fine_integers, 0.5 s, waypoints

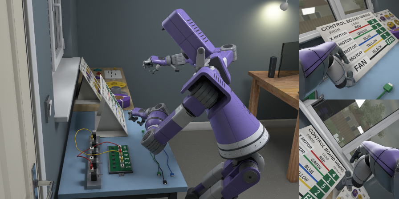R 468 -424 335, 71 -7 -70, 65 44 62, 14, tips 17 27 106, 17 67 108, 7 43 74, -10 40 66. L 470 -163 93, 43 -31 -85, -88 8 -47, 14, tips 17 -26 106, 17 -68 108, 6 -44 74, -10 -41 66. Base. Camera 0 1576 843, 20 -92 -32, -97 -22 3
46753,-42394,33464,12924,20108,4547,1384,1746,2660,10644,1715,6747,10776,665,4341,7431,-989,4047,6618,46956,-16307,9264,-18799,22119,-8023,1429,1715,-2632,10602,1719,-6751,10751,647,-4371,7395,-983,-4064,6636,0,0,0

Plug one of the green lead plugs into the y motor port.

46740,-42402,33442,12921,20108,4554,1401,1676,2619,10673,1713,6811,10745,665,4345,7444,-989,4055,6618,43132,-21148,4033,-26168,19422,-8270,1459,1693,-2578,10656,1695,-6752,10745,571,-4404,7406,-982,-4014,6561,-2,2,-1
